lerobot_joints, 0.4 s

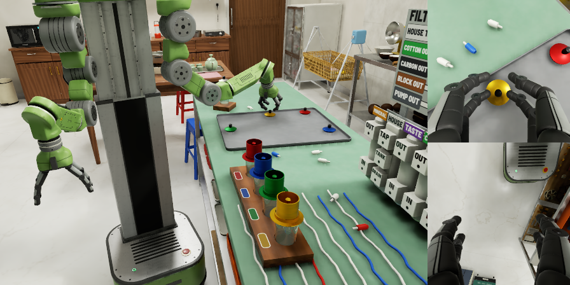R joints 18 -35 58 93 68 -158 -40, 357 -286 61, 0 0 -100, 0 100 0, 126, tips 18 -74 147, 18 74 147, -18 74 147, -18 -74 147. L joints 95 -7 45 70 132 100 -88, -38 705 53, -33 38 -87, 77 64 -1, 30, tips 19 24 147, 18 -23 146, -18 -22 147, -18 23 147. Torso joints 701. Base. Camera 1279 -163 579, -84 34 -42, 39 92 -4
{"right_j1.pos": 17.9, "right_j2.pos": -35.3, "right_j3.pos": 58.2, "right_j4.pos": 93.4, "right_j5.pos": 68.3, "right_j6.pos": -157.6, "right_j7.pos": -39.6, "right_grip.pos": 100, "right_thumb_x.pos": 18.4, "right_thumb_y.pos": -73.8, "right_thumb_z.pos": 146.7, "right_index_x.pos": 18.4, "right_index_y.pos": 73.6, "right_index_z.pos": 146.7, "right_middle_x.pos": -18.4, "right_middle_y.pos": 73.6, "right_middle_z.pos": 146.7, "right_ring_x.pos": -18.4, "right_ring_y.pos": -73.6, "right_ring_z.pos": 146.7, "left_j1.pos": 95.2, "left_j2.pos": -6.9, "left_j3.pos": 44.9, "left_j4.pos": 70.3, "left_j5.pos": 132.1, "left_j6.pos": 100.3, "left_j7.pos": -88.1, "left_grip.pos": 24, "left_thumb_x.pos": 18.7, "left_thumb_y.pos": 23.5, "left_thumb_z.pos": 146.8, "left_index_x.pos": 18.4, "left_index_y.pos": -22.8, "left_index_z.pos": 146.4, "left_middle_x.pos": -18.4, "left_middle_y.pos": -22.5, "left_middle_z.pos": 146.9, "left_ring_x.pos": -18.4, "left_ring_y.pos": 22.9, "left_ring_z.pos": 146.8, "t1.pos": 701.1, "forward.pos": 0.0, "left.pos": 0.0, "turn_left.pos": 0.0}

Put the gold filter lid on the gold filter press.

{"right_j1.pos": 17.9, "right_j2.pos": -35.3, "right_j3.pos": 58.2, "right_j4.pos": 93.4, "right_j5.pos": 68.3, "right_j6.pos": -157.6, "right_j7.pos": -39.6, "right_grip.pos": 100, "right_thumb_x.pos": 18.4, "right_thumb_y.pos": -73.8, "right_thumb_z.pos": 146.7, "right_index_x.pos": 18.4, "right_index_y.pos": 73.6, "right_index_z.pos": 146.7, "right_middle_x.pos": -18.4, "right_middle_y.pos": 73.6, "right_middle_z.pos": 146.7, "right_ring_x.pos": -18.4, "right_ring_y.pos": -73.6, "right_ring_z.pos": 146.7, "left_j1.pos": 95.2, "left_j2.pos": -6.8, "left_j3.pos": 43.7, "left_j4.pos": 70.0, "left_j5.pos": 133.0, "left_j6.pos": 98.3, "left_j7.pos": -86.9, "left_grip.pos": 24, "left_thumb_x.pos": 18.7, "left_thumb_y.pos": 23.4, "left_thumb_z.pos": 146.8, "left_index_x.pos": 18.4, "left_index_y.pos": -22.8, "left_index_z.pos": 146.5, "left_middle_x.pos": -18.4, "left_middle_y.pos": -22.7, "left_middle_z.pos": 146.8, "left_ring_x.pos": -18.4, "left_ring_y.pos": 22.5, "left_ring_z.pos": 146.7, "t1.pos": 701.1, "forward.pos": -0.2, "left.pos": 0.0, "turn_left.pos": 0.0}
